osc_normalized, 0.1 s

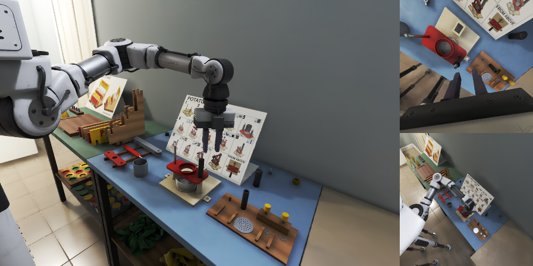R 554 -288 196, 0 0 -100, 59 -81 0, 27. Base. Camera 66 -458 456, 85 37 -38, 42 -91 6

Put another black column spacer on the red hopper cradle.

[0.003, -0.122, -0.051, 0.000, 0.000, 0.000, 0.40, 0.000, 0.000, 0.000]
